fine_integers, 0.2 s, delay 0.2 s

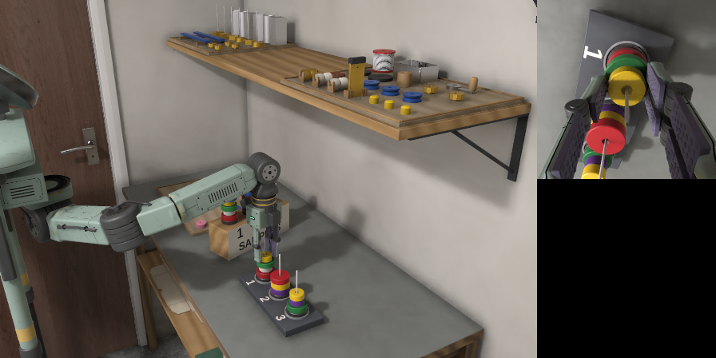R 722 -346 104, 0 0 -100, 95 30 0, 38. Base. Camera 206 -1404 822, 41 82 -39, 89 -45 -2
72170,-34573,10400,-18596,-25289,56,3796,0,0,0

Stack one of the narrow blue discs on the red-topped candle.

72000,-33891,11064,-18591,-25297,31,4908,1,-2,-1
